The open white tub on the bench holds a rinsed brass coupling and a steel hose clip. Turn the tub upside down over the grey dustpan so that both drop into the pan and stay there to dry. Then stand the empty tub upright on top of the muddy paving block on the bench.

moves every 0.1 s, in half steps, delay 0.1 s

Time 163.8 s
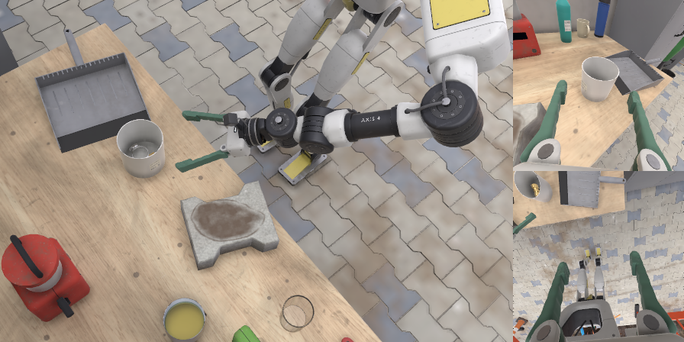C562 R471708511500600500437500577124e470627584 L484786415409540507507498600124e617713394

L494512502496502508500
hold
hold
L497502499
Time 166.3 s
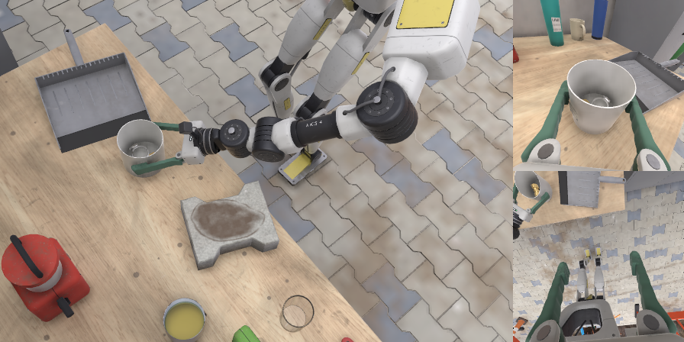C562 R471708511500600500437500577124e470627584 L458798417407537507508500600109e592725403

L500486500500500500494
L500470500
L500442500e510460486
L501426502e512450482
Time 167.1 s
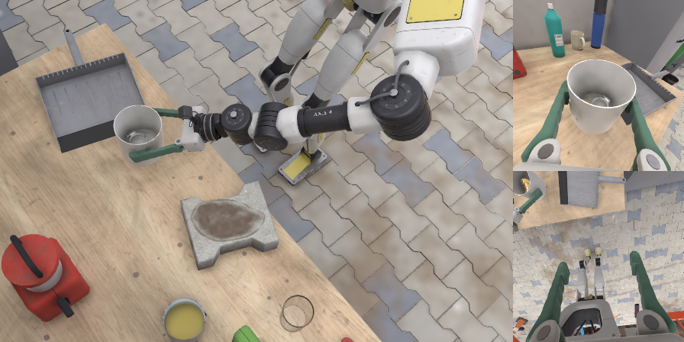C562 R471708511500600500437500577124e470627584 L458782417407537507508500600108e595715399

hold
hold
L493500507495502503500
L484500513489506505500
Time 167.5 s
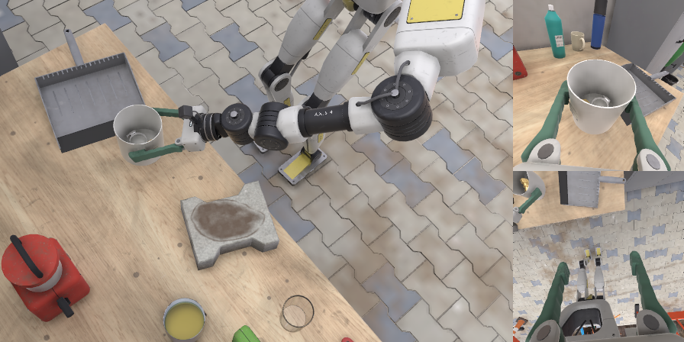C562 R471708511500600500437500577124e470627584 L458781417407536507508501600108e595715399

L475498521484508508500
L465496528479510512500
L460498534478512514500e459518522
L458498538478512514500e456518524
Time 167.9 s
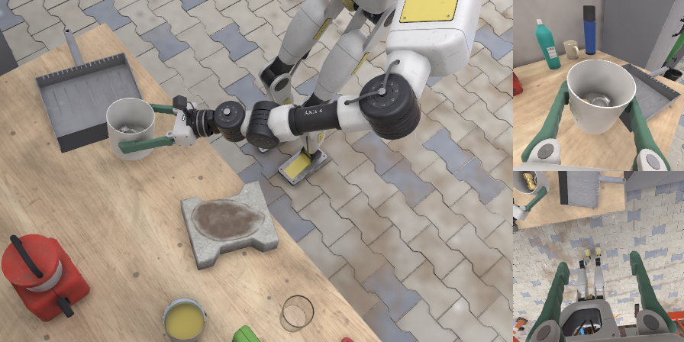C562 R471708511500600500437500577124e470627584 L451781422405531509515515598108e590717401

L458498538477512515500e457520526
L459498536477512515500e458524528
L458494535478510517500e460524531
L458496535478510517500e457524533
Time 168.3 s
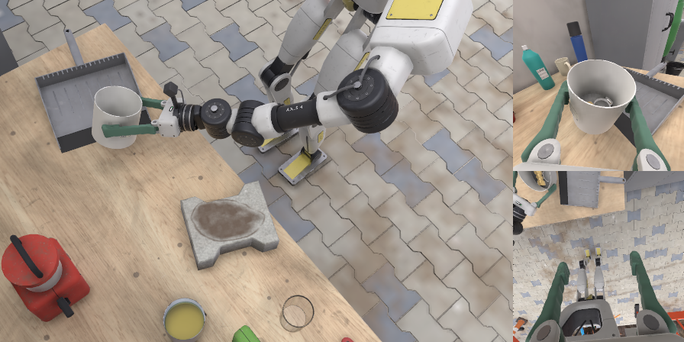C562 R471708511500600500437500577124e470627584 L442780430403521514521534592108e581722407

L458500535478508517500
L458498535477508515500
L458496535477508515500
L459496536478508517500
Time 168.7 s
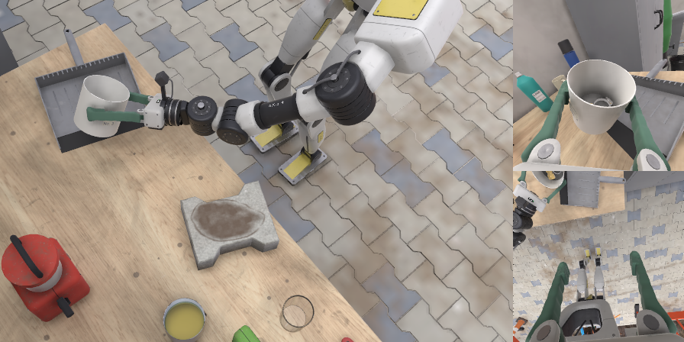C562 R471708511500600500437500577124e470627584 L433780438402512518522552583108e572727415

L459498536478506517500
L459498536478504517500
L459498536479506519500
L458498535479506519500
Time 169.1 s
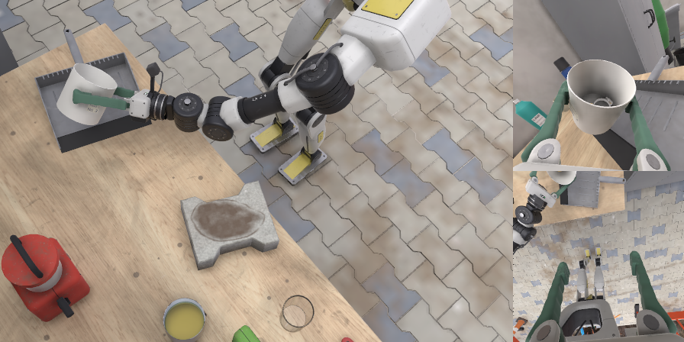C562 R471708511500600500437500577124e470627584 L423780446403502522518568571108e563735426

L462498533479502516500
L465496530479502516500
L475496524478500514500
L486500514476498511500
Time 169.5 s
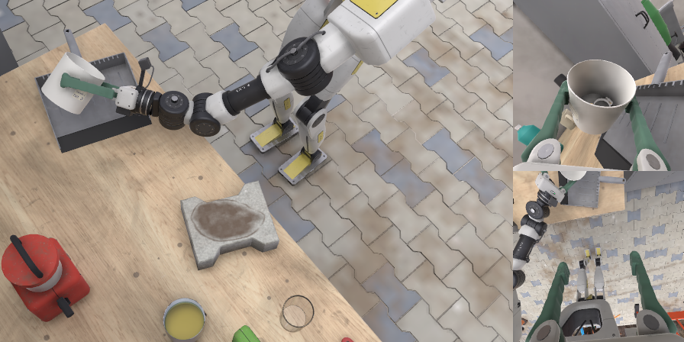C562 R471708511500600500437500577124e470627584 L415779454404494527511580559108e554744444

L492500503461496514500e490518547
L497500499440494518500e498508518
L500500500429494520500e503502498
L499502498427494520500
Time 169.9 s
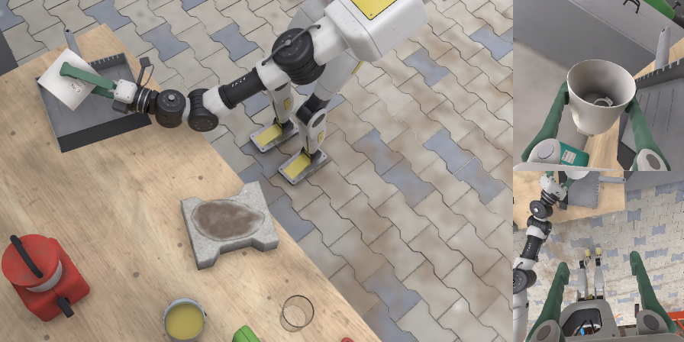C562 R471708511500600500437500577124e470627584 L414779455404491526499596526108e552748454

L500500500427494520500e499498498
L499500503426492518500
L502498499427494520500e501498494
L500498500427494520500e499500506
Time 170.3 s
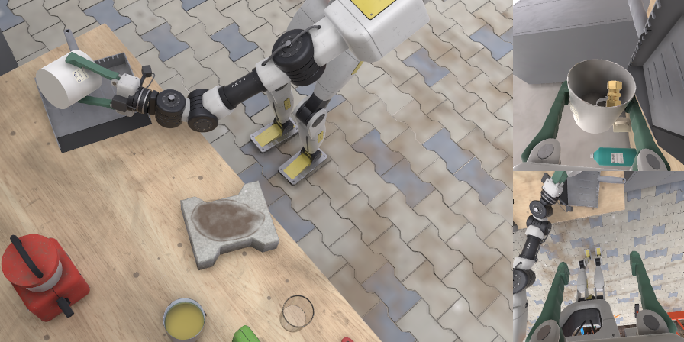C562 R471708511500600500437500577124e470627584 L414779455404492526482592464108e552748453

L500500500427494520500e501500502
L500500500427494520500e501500497
L502500499427494520500e501500497
L500500500427494520500e502500499
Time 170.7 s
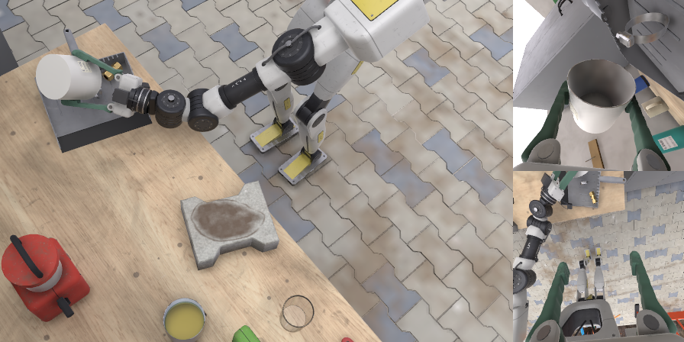C562 R471708511500600500437500577124e470627584 L414779455404492526474561425108e552748454

L500488500443494519500
L501476502463496517500e498500504
L501454502474496522500e498502504
L500436500480496528500e497502507
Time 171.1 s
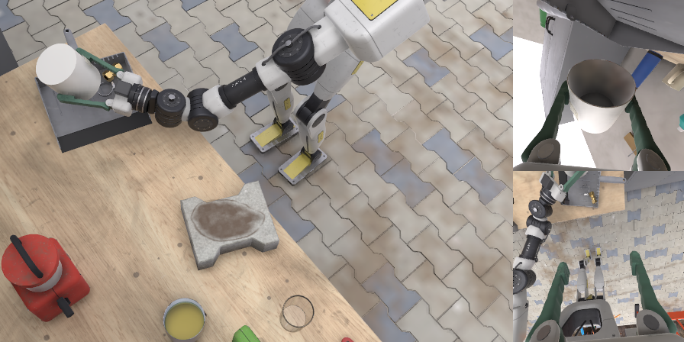C562 R471708511500600500437500577124e470627584 L414775455404488526472524407108e552748454

L502442499487496523500e497502507
L503458501492498517500e499502506
L500476500495498511500e501502504
L500492500e501502502
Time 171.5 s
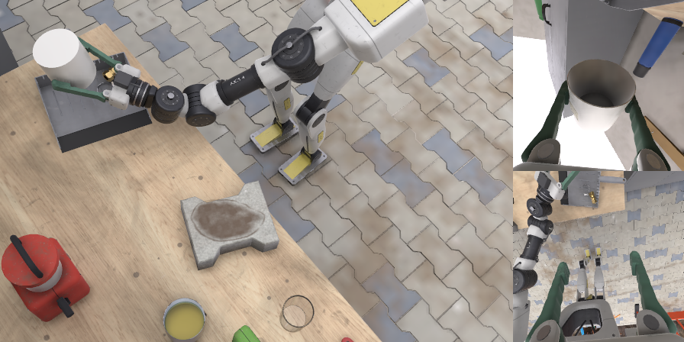C562 R471708511500600500437500577124e470627584 L414764455407475526471510405108e552748454

hold
hold
hold
hold
L500500500518506495500
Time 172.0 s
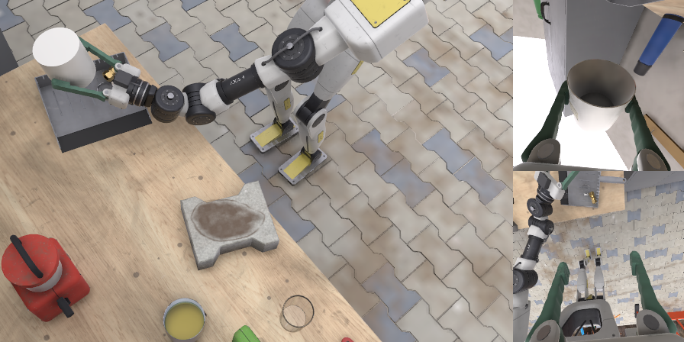C562 R471708511500600500437500577124e470627584 L414764455407475525472509405108e552748455

L500500500537510490500
L500502500557516484500
L500500500573520480500
L500500500579522479500
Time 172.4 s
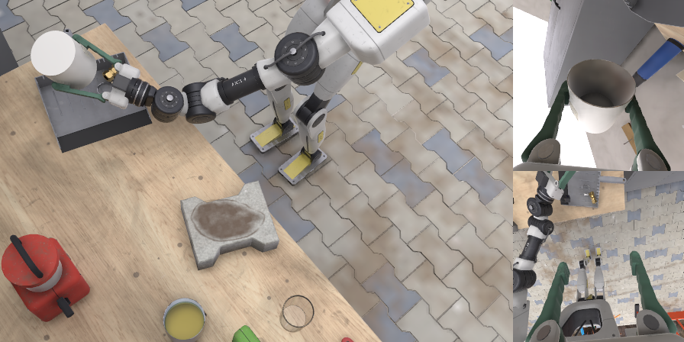C562 R471708511500600500437500577124e470627584 L414764455407475526465543417108e553748452

L500500500581522478500
L500500500581522478500
L499500498579522479500
L500502500579522479500
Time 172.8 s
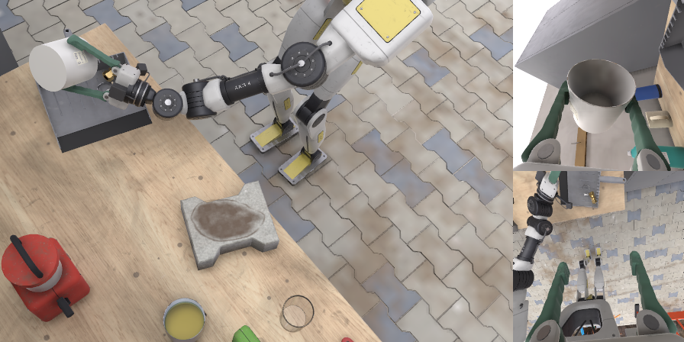C562 R471708511500600500437500577124e470627584 L414764455407475526467588465108e556750449

L503502501577520478500
L512500490559514480500
L526502478539510484500
L549506458529510483500
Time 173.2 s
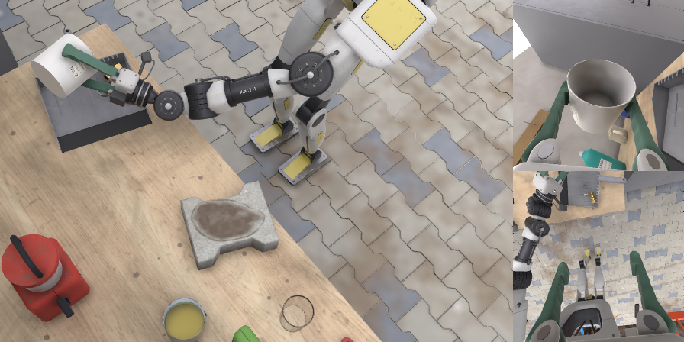C562 R470708511500600500437500577124e470627584 L416764453406477525480597517108e560753446

L568508443528508481500
L580510435527508480500e591504416
L583510433527508480500e590496422
L582510432528506477500e589492432
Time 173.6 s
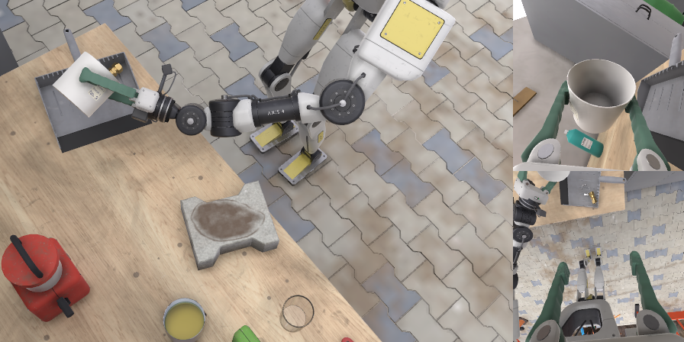C562 R471708511500600500437500577124e470627584 L433766439404487526499591541108e582756426

L582512432528504477500e586490441
L582510432529504478500e583484448
L582512432529504478500
L580510433528502477500
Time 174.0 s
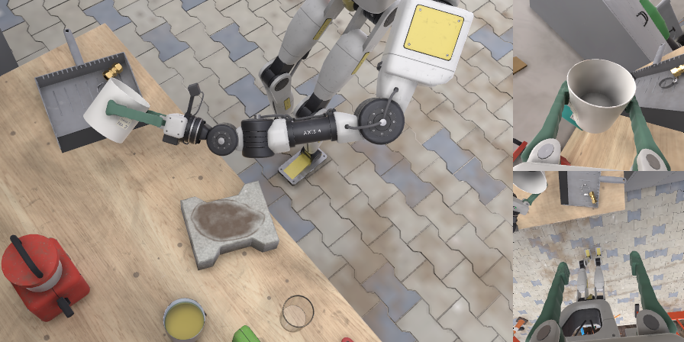C562 R471708511500600500437500577124e470627584 L451769423404498527515578560108e601753414

L580510433528500477500
L582510432529500478500
L582510432529500478500
L582510432528498477500
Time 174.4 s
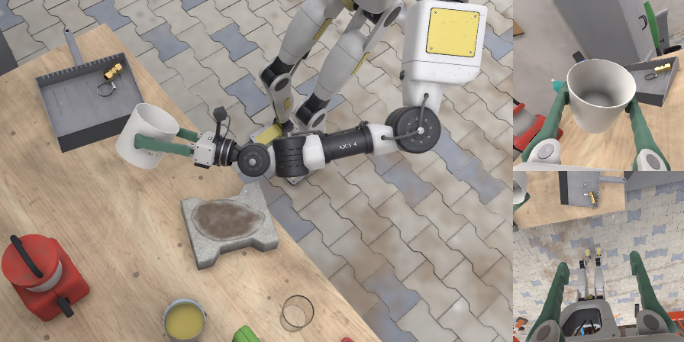C562 R471708511500600500437500577124e470627584 L469771408404510527527559576108e618748407

L582510432528496477500
L582512432528496477500e558462479
L582512432528496477500e552460480
L582510432528494477500e548464485
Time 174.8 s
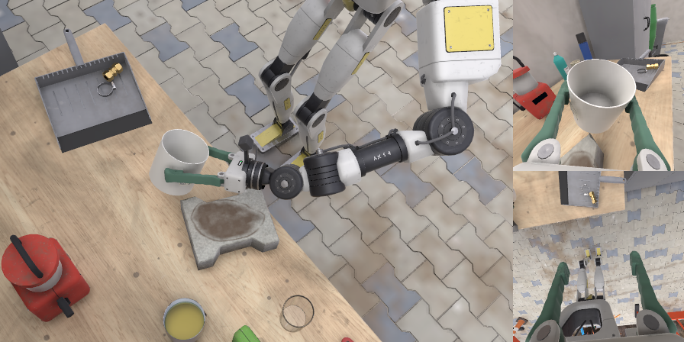C562 R471708511500600500437500577124e470627584 L488773393406521527533536587108e631740402

L580510433526492478500e544466487
L579510434526492478500
L576510438525492479500
L565508445519492482500
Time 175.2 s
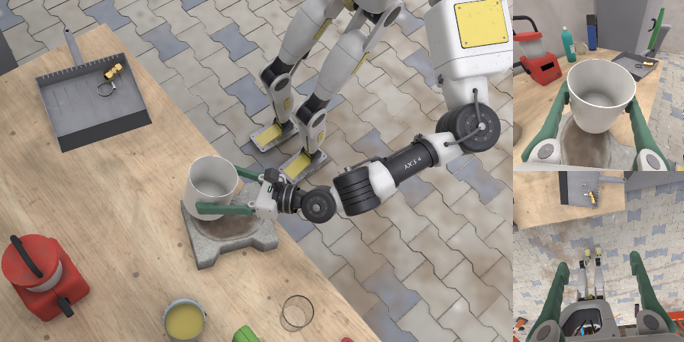C562 R471708511500600500437500577124e470627584 L505776378409531526531512594108e640733400

L549508458516494485500
L532504472512496490500
L519504482506498494500
L510502493
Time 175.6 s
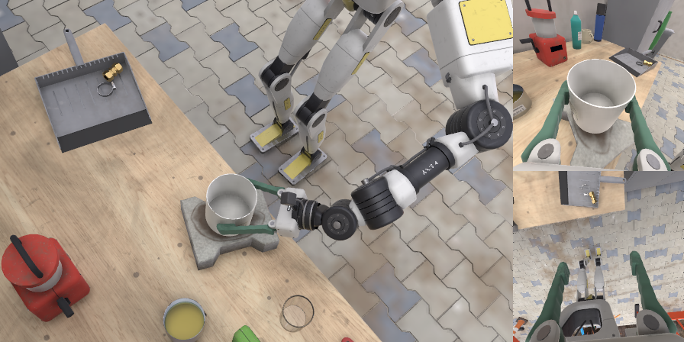C562 R471708511500600500437500577124e470627584 L513777372410536526528501596108e642730399

L503500498502498499500
hold
L498500501500500500500
hold
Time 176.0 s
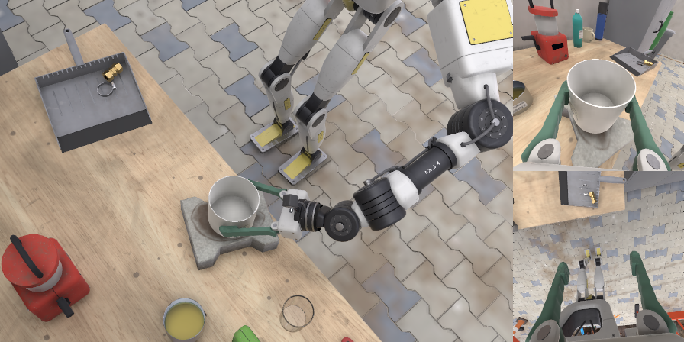C562 R471708511500600500437500577124e470627584 L514777371410537525527500596108e642730399

L498504501
L500512500
L500522500
L498526501
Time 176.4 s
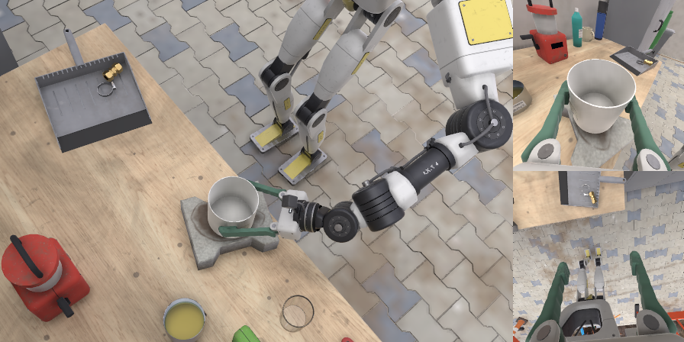C562 R471708511500600500437500577124e470627584 L514779371411537526528500596108e642730399

L498522501
L498516501
L501508502
hold
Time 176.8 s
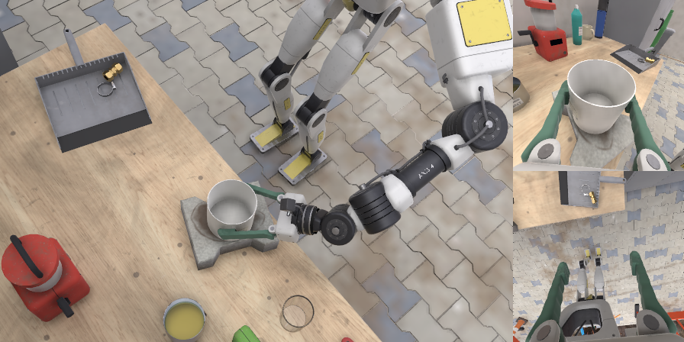C562 R471708511500600500437500577124e470627584 L513783371410536526528501596108e640732400

hold
hold
L500504500502500499516
hold
hold
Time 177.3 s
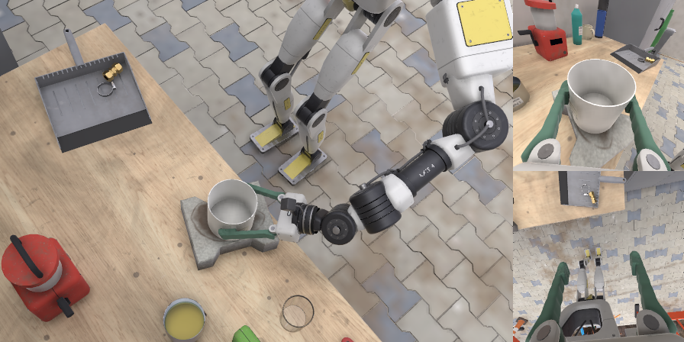C562 R471708511500600500437500577124e470627584 L514783372411537526528500596112e641732400

hold
hold
L500500500
L506498498
L518492495
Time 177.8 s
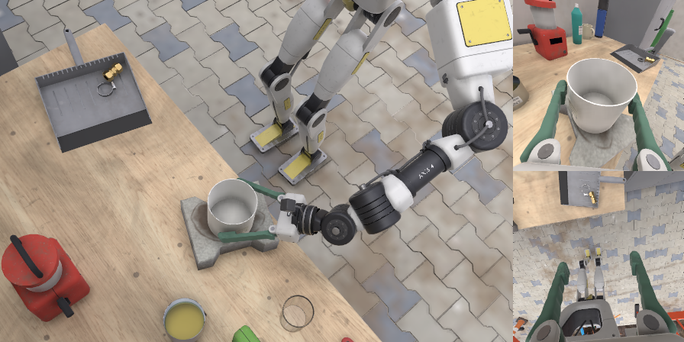C562 R471708511500600500437500577124e470627584 L514783371411537526528500596124e641732400

L538480489
L560468482
L573456480
L578448480
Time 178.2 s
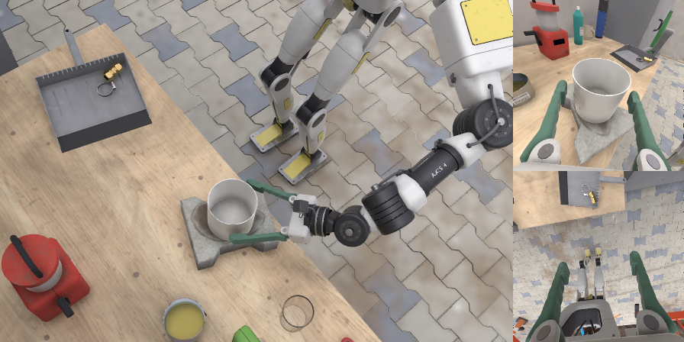C562 R471708511500600500437500577124e470627584 L521779369410537525527500596124e647729400

L569448481
L557454484
L540466488
L524476493
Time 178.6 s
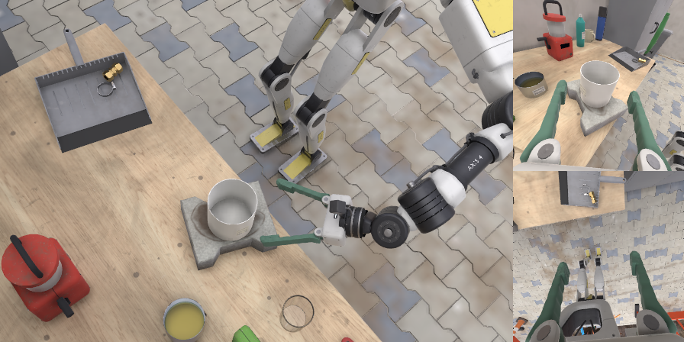C562 R471708511500600500437500577124e470627584 L538767364410537525527500596124e660720401

L512488497
L504496499
hold
hold
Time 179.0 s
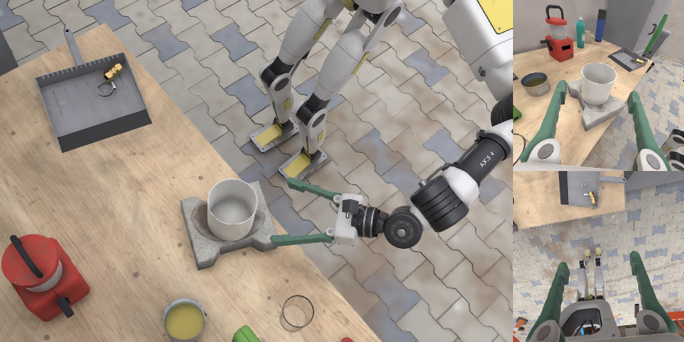C562 R471708511500600500437500577124e470627584 L540765364411537526528500596124e662718401

hold
L500500500
hold
hold
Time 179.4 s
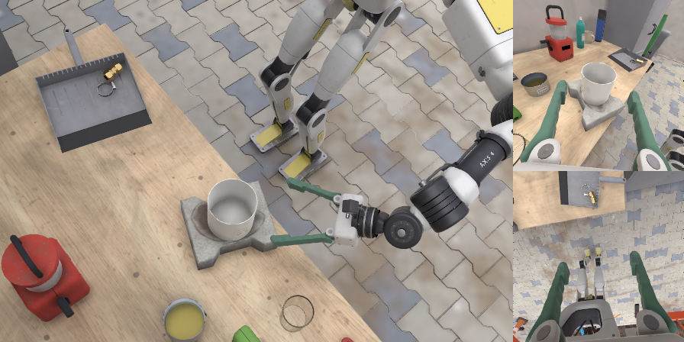C562 R471708511500600500437500577124e470627584 L540765364411537526528500596124e662718401

hold
hold
hold
hold
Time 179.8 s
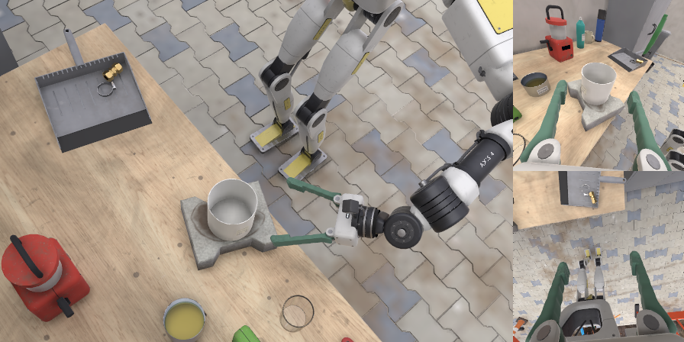C562 R471708511500600500437500577124e470627584 L540765364411537526528500596124e662718401

done
